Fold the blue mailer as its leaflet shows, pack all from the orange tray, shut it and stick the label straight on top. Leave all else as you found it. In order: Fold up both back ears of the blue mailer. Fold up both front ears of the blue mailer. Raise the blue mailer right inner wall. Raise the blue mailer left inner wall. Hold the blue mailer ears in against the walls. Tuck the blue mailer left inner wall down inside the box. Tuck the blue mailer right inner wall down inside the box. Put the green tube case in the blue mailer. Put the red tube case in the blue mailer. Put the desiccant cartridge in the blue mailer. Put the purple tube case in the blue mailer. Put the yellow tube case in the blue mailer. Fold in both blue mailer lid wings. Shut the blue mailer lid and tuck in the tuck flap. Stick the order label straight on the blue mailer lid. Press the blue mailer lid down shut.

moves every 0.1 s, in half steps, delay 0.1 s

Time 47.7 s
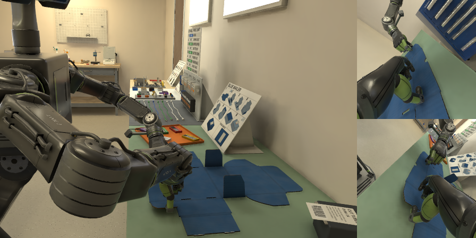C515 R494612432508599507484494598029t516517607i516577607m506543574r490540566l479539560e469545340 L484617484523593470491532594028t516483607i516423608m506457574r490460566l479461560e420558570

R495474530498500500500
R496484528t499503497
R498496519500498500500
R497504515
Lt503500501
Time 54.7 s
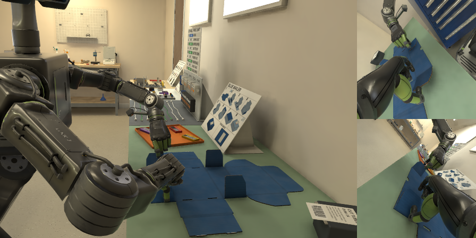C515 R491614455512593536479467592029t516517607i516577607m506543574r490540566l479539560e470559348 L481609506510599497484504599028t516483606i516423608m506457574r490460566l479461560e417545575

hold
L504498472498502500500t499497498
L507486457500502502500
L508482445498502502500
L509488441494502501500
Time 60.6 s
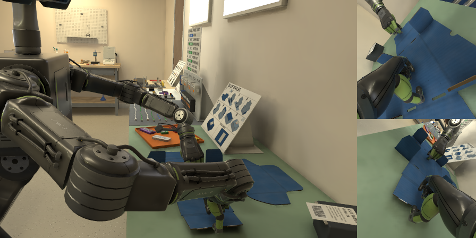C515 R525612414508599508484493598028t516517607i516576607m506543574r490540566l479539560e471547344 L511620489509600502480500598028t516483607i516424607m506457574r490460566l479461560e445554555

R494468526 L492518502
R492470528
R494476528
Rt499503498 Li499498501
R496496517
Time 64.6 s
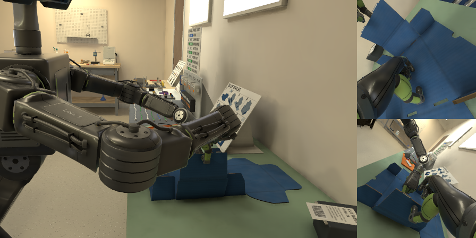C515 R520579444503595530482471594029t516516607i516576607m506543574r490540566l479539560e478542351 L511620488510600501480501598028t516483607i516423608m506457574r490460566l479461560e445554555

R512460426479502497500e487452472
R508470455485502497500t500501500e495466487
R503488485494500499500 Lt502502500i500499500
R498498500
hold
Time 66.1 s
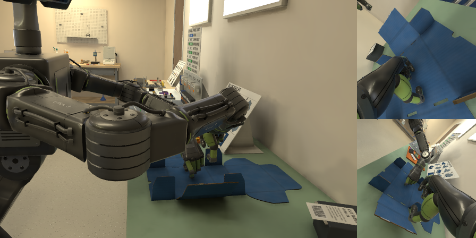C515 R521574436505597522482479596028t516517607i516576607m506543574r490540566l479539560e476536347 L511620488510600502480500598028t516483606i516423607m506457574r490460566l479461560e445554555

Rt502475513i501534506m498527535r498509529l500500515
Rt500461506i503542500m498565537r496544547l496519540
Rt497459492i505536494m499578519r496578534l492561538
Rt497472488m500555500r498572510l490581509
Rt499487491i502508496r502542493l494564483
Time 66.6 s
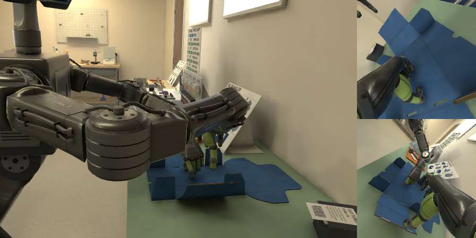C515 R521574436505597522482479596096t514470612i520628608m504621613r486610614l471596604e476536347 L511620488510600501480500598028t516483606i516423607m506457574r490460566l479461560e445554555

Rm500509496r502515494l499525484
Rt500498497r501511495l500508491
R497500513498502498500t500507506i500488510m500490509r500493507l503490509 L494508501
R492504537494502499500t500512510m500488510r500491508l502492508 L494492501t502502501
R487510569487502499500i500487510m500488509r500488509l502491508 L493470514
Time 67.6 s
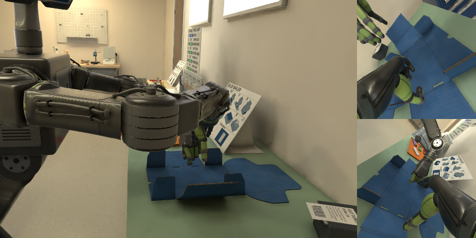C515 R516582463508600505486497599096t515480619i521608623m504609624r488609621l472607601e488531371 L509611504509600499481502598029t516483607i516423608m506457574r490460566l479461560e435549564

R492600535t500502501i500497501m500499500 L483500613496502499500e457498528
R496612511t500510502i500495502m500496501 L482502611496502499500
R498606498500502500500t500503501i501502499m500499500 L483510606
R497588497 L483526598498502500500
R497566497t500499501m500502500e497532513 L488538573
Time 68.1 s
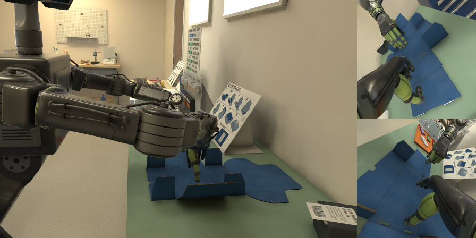C515 R515611470508600500488501599096t515487622i521605624m504606625r488607622l471605602e488544379 L504614537510599494484507598028t516483606i516423607m506457574r490460566l479461560e425550570

R497546497t500500501m500501500e495526507 L492542537
R497530495e497518507 L498528500
R498530492e497514507 L502514481
Rm500502502e501506512 L506504474
R499526494492498502500t501500500 L507504470
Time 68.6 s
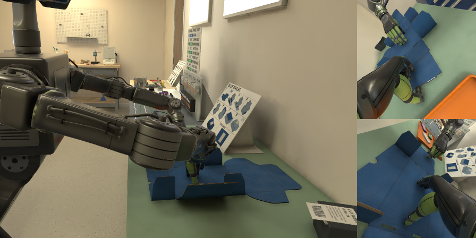C515 R515614470510599504488497599096t515487622i521606624m504605624r488607622l471605602e488547379 L502620540510599495484507598030t516484607i516423607m506457574r490460566l479461560e426553569

Rm499503502 L507504468t501499500
Lt500497499
Rt500503501m499506502 Lt500495499
hold
Rm499507502 Lt499493498
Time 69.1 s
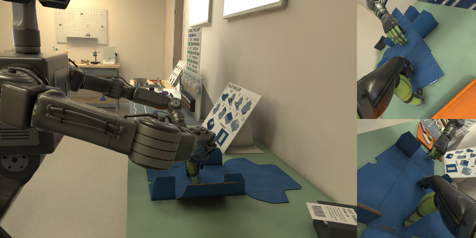C515 R515614471510599505487496599096t515486622i521606624m504604625r488607622l471605602e488547378 L503619539510599496483506598033t517488608i516423607m506457574r490460566l479461560e426552569

Rt500503500m499507501 Lt499492497
Rt500503500m499508501 Lt499491497
Rt500502500 L502504483t499491497
Rt500501500 L500496498498500500500
Rt500498499m500496501 L498488502
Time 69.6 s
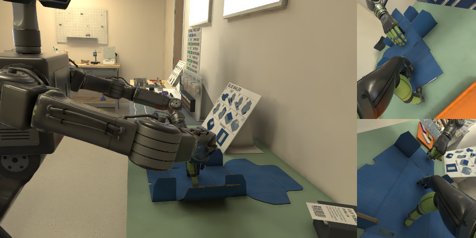C515 R516614470510599505487496599096t515486621i522606624m503615624r488607622l471605602e488548378 L503620539510599495484506598027t517482606i516423607m506457574r490460566l479461560e426553569

Rm501495501 L500484498t499496498
Ri499500500m501493502 L499486494
Rm501492503 L501490494t499499499
Rm501491503 L501494494
Rm502490503 Lt499501500
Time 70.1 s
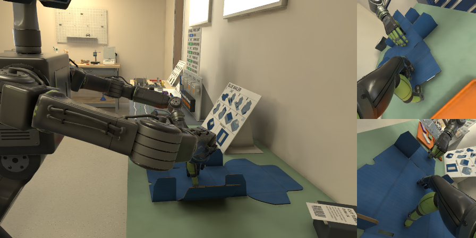C515 R515614471510599505487497599096t514483621i521606624m503614624r488607622l471605602e488547379 L503618540510599494484507598025t516479605i516423607m506457574r490460566l479461560e426552569

Rt501503500m501490502
Rt501515505i500494502m501489502 L501494494t499502500
Rt501528506i500488503m501486502 L501486494t500501500
Rt501535506i500484504m501484503 L500478492t500501500
L502474489t500501500
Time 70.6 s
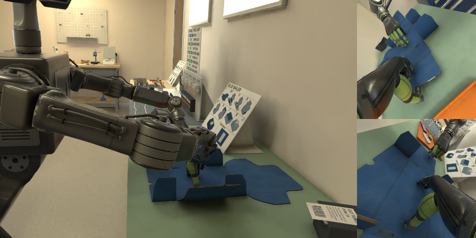C515 R515614471510599504487498599096t514486621i521605624m503611624r488607622l471605602e488547379 L503616539510599494484507598027t515482606i516423607m506457574r490460566l479461560e425551570

Rt502527504 L503472485t500501500
Rt502516504i500493502m501494501 L504470483
Rt502509503i500497501m501496501 L503472479t501500500
Rt502504501i500499500m501497501 L503476479e503484503
Rt502500500i500501500m501498501 L502482481
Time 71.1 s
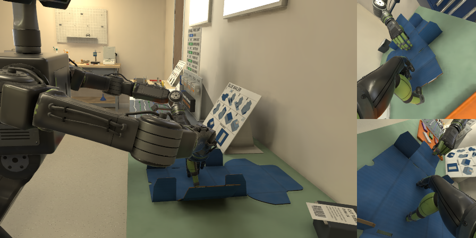C515 R515614471510600502487499599092t513497625i521601626m503606625r488607622l471605602e488546380 L503609536510599495483507598030t516485607i516423607m506457574r490460566l479461560e425548571

Rt502497500i500502500m501499501
Rt502496499i500503499 Lt500498499
Rt502495499m501500501
Rt502494499i501504499 Lt500497499
L499506504496500499500
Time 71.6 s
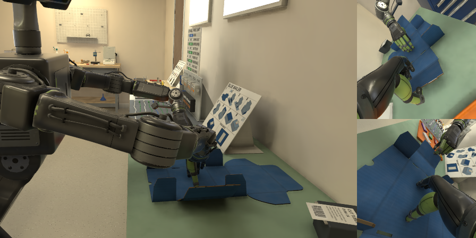C515 R515614471510599503487498599093t513495625i520601626m504606625r488607622l471605602e488547380 L504607535510599495483507598030t516485607i516423607m506457574r490460566l479461560e425547571

Rt502494498 L496520526491502498500
Ri500503499 L492534537487502499500
L493542532487500499500
L498538519487500499500t500501500
Rt502497500 L499530504489500498500
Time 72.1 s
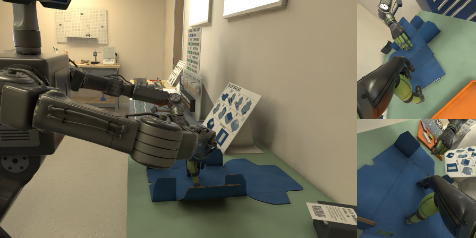C515 R516614471510599503487498599096t513491623i521605624m504607624r488607622l471605602e488547379 L502616542511598484484518597027t516482606i516423607m506457574r490460566l479461560e425553569

Rm500500501 L502518489493500497500
L505508476
L506498472498502498500
L504494474494502499500
R495528489 L501484479494500499500
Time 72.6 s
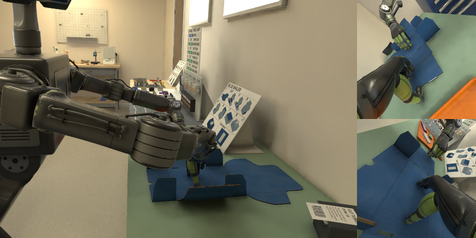C515 R515614471510599503487498599096t513491624i521605624m504607624r488607622l471605602e488547379 L503618537513597479485522596028t516483606i516423607m506457574r490460566l479461560e426555568

L501472485494500499500
L500458490500500500500
L500450490506500501500e495466513
Rt503497499 L502444483511498502500e497462513
L504442474511498502500
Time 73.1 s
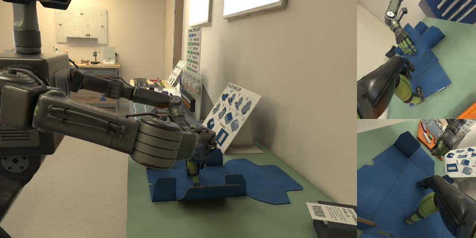C515 R515614471510599503487498599096t512491624i521605624m503607624r488607622l471605602e488547379 L503609534513597480485522596028t516483606i516423607m506457574r490460566l479461560e425550570

L506438462507500503500
L508434453500500502500
L508434445494502499500
L510436436489502498500
L510444428485502497500
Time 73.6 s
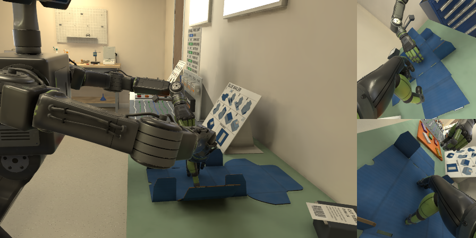C515 R515614471510599503487498599096t513490623i521605624m504607624r488607622l471605602e488547380 L506592523512597481485521597028t516483606i516423607m506457574r490460566l479461560e427545570

L511454422483502498500e520498489
L512464417481502496500e522504487
L514476417481502496500e523508484
L513486421481502496500e521518483
L511494430479502497500
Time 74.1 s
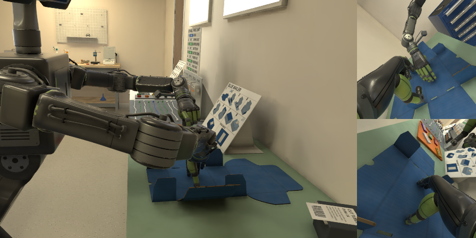C515 R516614471510599503487498599096t513490623i521605624m504607624r488607622l471605602e488547380 L510582499515592464488538592028t516483606i516423607m506457574r490460566l479461560e433547567

L507498449481500498500
L505500476
L500498508502500500500
L492498539515500501500
L488496562521498503500
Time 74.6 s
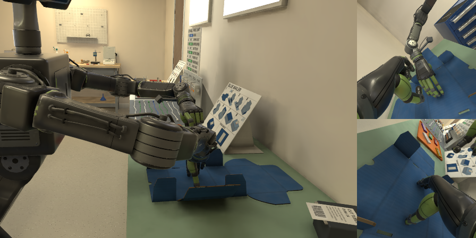C515 R516614471510599503487498599096t513490623i521605624m504607624r488607622l471605602e488547380 L510582495515590459488543589028t516483606i516423607m506457574r490460566l479461560e434548566

L486492575523498503500
L488482581523498503500e476460522
L487466579524498505500
L489464560519498504500
L494480526
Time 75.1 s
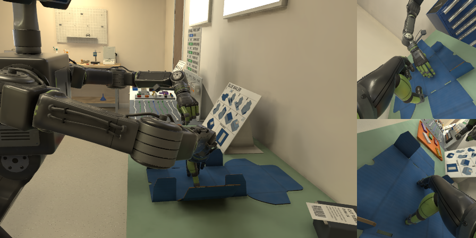C515 R515614471510599503487498599096t513490623i521605624m504607624r488607622l471605602e488547380 L506576517513597480485522596028t516483606i516423607m506457574r490460566l479461560e428539571

L499494504
hold
hold
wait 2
L501500496
hold
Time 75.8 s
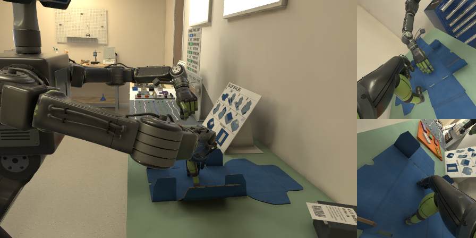C515 R516614471510599503487498599096t513490623i521605624m504607624r488607622l471605602e488547380 L506576518513597481485521597028t516483606i516423607m506457574r490460566l479461560e428539571

hold
hold
L498516511502500502500
L496538528504500501500
L492562547509498502500
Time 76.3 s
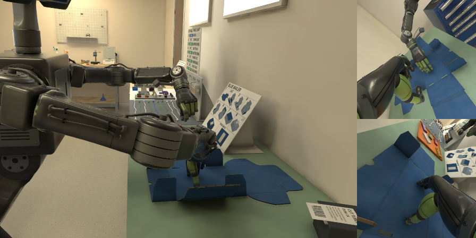C515 R516614471510599503487498599096t513490623i521606624m504607624r488607622l471605602e488547380 L506581522512598483485519597028t516483606i516423607m506457574r490460566l479461560e428540571

L491578559511498502500
L490586564513498501500
L490586564513498501500e488516503
L491584558511498502500e492518500
L492580547509500502500e499520496
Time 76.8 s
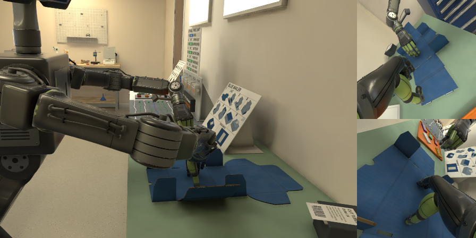C515 R516614471510599503487498599096t513490623i521605624m504607624r488607622l471605602e488547380 L503602538510599492483510598028t516483606i516423607m506457574r490460566l479461560e424546572

L496574526506500501500
L500564510
L500554502
L501540496
L502524489
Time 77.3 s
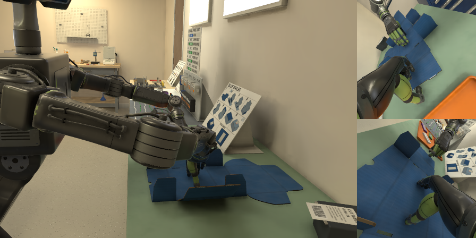C515 R516614471510599503487498599096t513489623i521606624m504607624r488607622l471605602e488547379 L502619541510599494483508598028t516483606i516423607m506457574r490460566l479461560e425552569

L502512483
L503504477
L504502474
L502502481
hold
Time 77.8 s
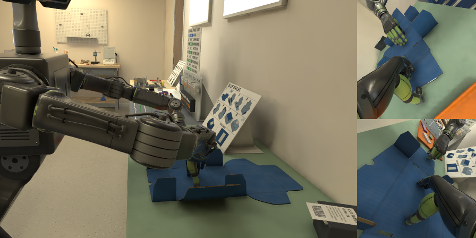C515 R515614471510599503487498599096t513489623i521605624m503606624r488607622l471605602e488547379 L503620538511599495483507598030t516485607i516423607m506457574r490460566l479461560e426553569

hold
L500500490
L500494492
L500490492t501498499
L500486490t501497499
L500488490
hold
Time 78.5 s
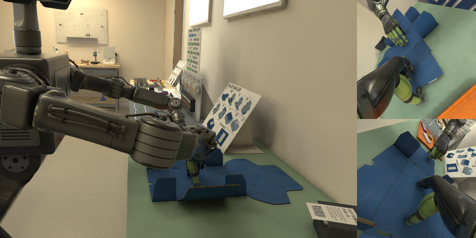C515 R516614471510599503487498599096t513489623i521606624m504606624r488607622l471605602e488547379 L503618538510599495483507598030t516485608i516423607m506457574r490460566l479461560e426552569

Lt500496498
hold
hold
L501488487
L501480485t500496498
L502474481
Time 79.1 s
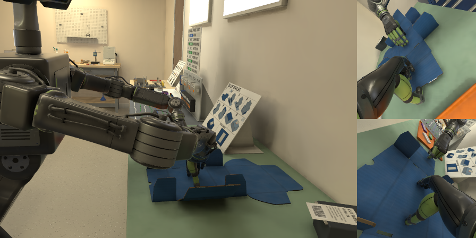C515 R516614471510599504487498599096t513489623i521605624m504606624r488607622l471605602e488547379 L503617538510599495483507598029t516484607i516423607m506457574r490460566l479461560e425551570

L501472477
L502470475t500496497e505484503
L504470472
L504472470
L503476467t499496497
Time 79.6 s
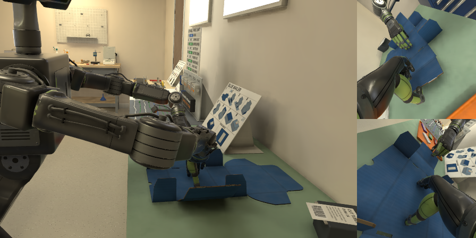C515 R516614471510599504487498599096t513488623i521605624m504606624r488607622l471605602e488547379 L504610536510599495482507598029t517483607i516423607m506457574r490460566l479461560e425548571

L503482467
L503486469
hold
Lt500498499
Lt500500499
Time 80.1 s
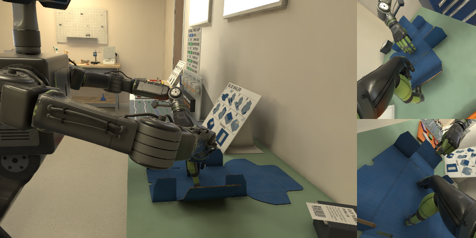C515 R515614471510599504487498599096t512488623i521606624m503606624r488607622l471605602e488547379 L504605532511599495482506598026t516481605i516423607m506457574r490460566l479461560e426546571

hold
hold
L499512496496502501500t500501500
L497518507494502501500
L495528522492502500500
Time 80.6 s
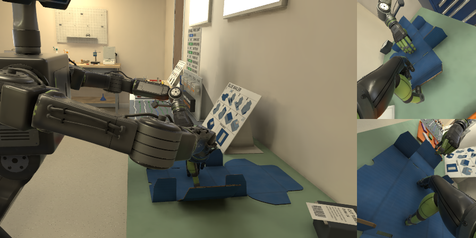C515 R516614471510599504487498599096t512489623i521606624m503606624r488607622l471605602e488547379 L504607534511599494483508598028t516482606i516423607m506457574r490460566l479461560e426547571

L494536528489502498500
L494542528489502498500t499500499
L497540523489502498500t500501500
L498534511489500498500
L500524498489500498500
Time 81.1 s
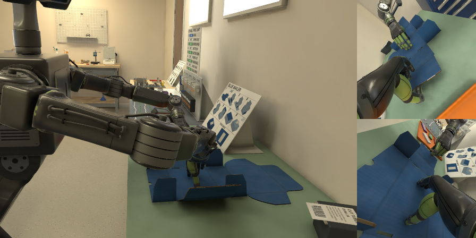C515 R516614471510599504487498599096t513489623i521606624m504606624r488607622l471605602e488547379 L503617539512598483484518597028t516482606i516423607m506457574r490460566l479461560e425554569

L502512483
L504502474t500501500
L506496472498500498500
L503490477494500499500
L502476483492502500500e502488502
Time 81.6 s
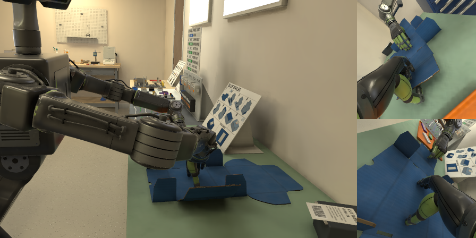C515 R516614471510599504487498599096t513489623i521606624m504606624r488607622l471605602e488547379 L504618534513597479485523596028t516483607i516423607m506457574r490460566l479461560e426556568

L501464487e501480506
L502452489504500499500e494474512
L499448488510498500500
L501442479511498502500
L505440468509500502500
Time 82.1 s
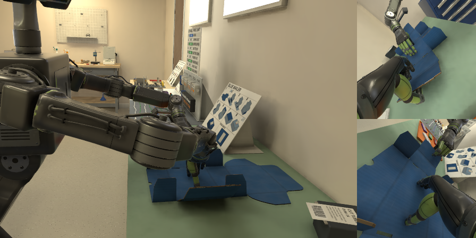C515 R516614471510599504487498599096t513489623i521606624m504606624r488607622l471605602e488547379 L504608531513597481485521597029t516483607i516423607m506457574r490460566l479461560e425549570

L507436457
L507434449498500500500
L509434439492500500500
L511438430487502499500
L511448424483502498500e522496489
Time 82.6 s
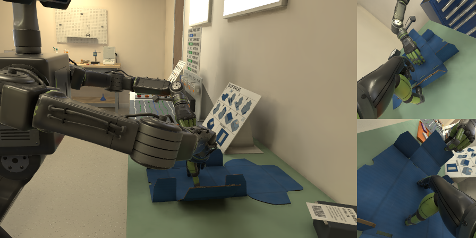C515 R516614471510599504487498599096t513488623i521606624m504606624r488607622l471605602e488547379 L507589517512597479485523596029t516483607i516423607m506457574r490460566l479461560e428545570

L512458419481502496500e524502486
L512470419481502496500t500499500e523508484
L512482419481502496500e525514482
L512490426481502496500
L510496436479502497500
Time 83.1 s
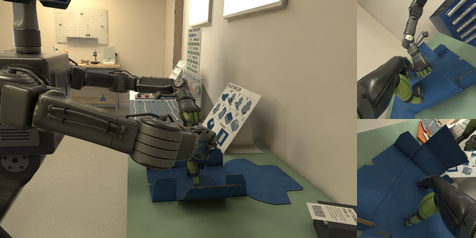C515 R516614471510599504487498599096t513488623i521606624m504606624r488607622l471605602e488547379 L510582497515592464487538592028t516483607i516423607m506457574r490460566l479461560e435547565

L506500462
L500502492
L495498524508498500500
L491496551517498502500t500501500
L487492571521498503500
